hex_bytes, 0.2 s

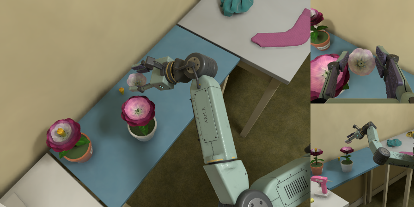R -113 683 471, -78 56 28, 23 -17 96, 60. Base. Camera 942, -7 87 48, 100 8 0

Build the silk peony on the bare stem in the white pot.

8485C772887382E7C4808800800800
